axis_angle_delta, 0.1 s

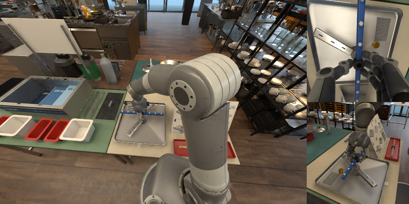R 393 394 131, 10 3 -99, 97 22 10, 27, tips 0 -24 175, 30 18 177, 0 26 178, -30 19 177. Base. Camera 13 180 789, 60 19 -78, 30 -95 0

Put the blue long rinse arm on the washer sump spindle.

position: -0.2 -0.2 -1.0; rotation: 0.32 -0.95 0.08 0.8; gripper: 1.2; thumb: 0.0 1.2 -0.4; index: 0.0 -0.5 -0.1; middle: 0.0 -1.3 -0.4; ring: 0.0 -0.4 -0.1
base: 0.0 0.0 0.0
